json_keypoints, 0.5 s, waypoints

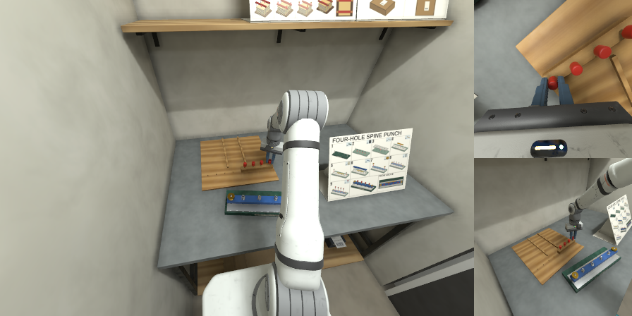R 635 -154 67, 0 0 -100, 52 86 0, 17. Base. Camera 6 135 692, 73 -13 -67, -17 -98 0
{"arm": {"points": [635.7, -154.1, 187.3, 625.7, -169.6, 67.3, 644.6, -138.2, 67.3]}, "base": [0.0, 0.0, 0.000]}

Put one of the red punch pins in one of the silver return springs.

{"arm": {"points": [600.1, -147.0, 255.6, 592.5, -158.9, 135.6, 607.1, -134.8, 135.6]}, "base": [-0.1, 0.0, 0.000]}
